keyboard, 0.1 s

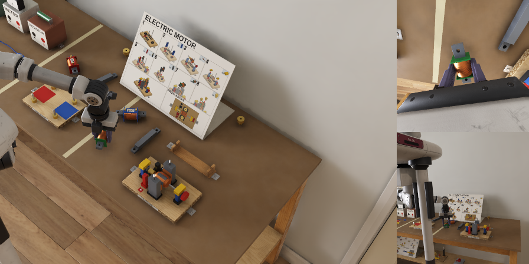R -255 1424 1128, 1 100 1, 98 0 -19, 35. Base. Camera 2277, 4 77 63, 100 -5 0

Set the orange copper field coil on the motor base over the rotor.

> r13 x35
